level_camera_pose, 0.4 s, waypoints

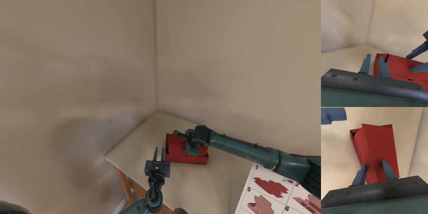R 138 487 386, -9 88 47, 11 -46 88, 44. L -4 491 361, 9 -1 100, 100 -4 -9, 22. Base. Camera 1395, 0 52 85, 100 0 0
R534622346491588547511454588044 L499623340509499600600496491022 B500500500

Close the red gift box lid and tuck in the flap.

R535625345488599511510490599064
